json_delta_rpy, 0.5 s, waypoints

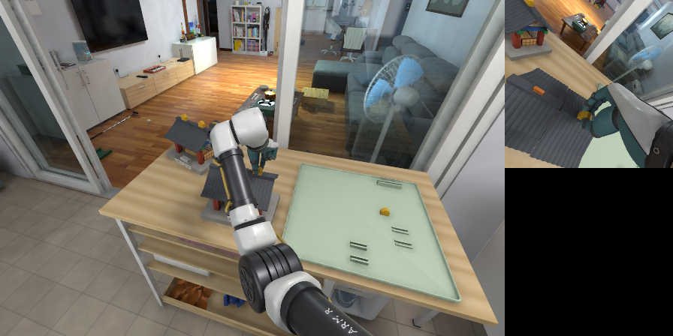R 645 -203 195, 0 -1 -100, 82 -57 0, 10, tips 15 33 124, 24 59 125, 6 58 125, -10 43 56, -22 42 51. Base. Camera 93 -26 630, 77 -22 -60, -27 -96 1

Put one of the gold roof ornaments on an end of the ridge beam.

{"arm": {"position": {"x": -2.4, "y": -7.9, "z": 26.4}, "rotation": {"roll": 0.0, "pitch": 0.1, "yaw": 0.0}, "grip": 0.25, "thumb": {"thumb_x": -0.1, "thumb_y": -5.8, "thumb_z": 0.2}, "index": {"index_x": 0.2, "index_y": 7.5, "index_z": 0.2}, "middle": {"middle_x": 0.0, "middle_y": 7.5, "middle_z": 0.4}, "ring": {"ring_x": 0.0, "ring_y": -2.2, "ring_z": 6.1}, "little": {"little_x": 1.0, "little_y": -2.1, "little_z": 5.1}}, "base": {"forward": 0.1, "left": -0.2, "turn_left": 0.0}}
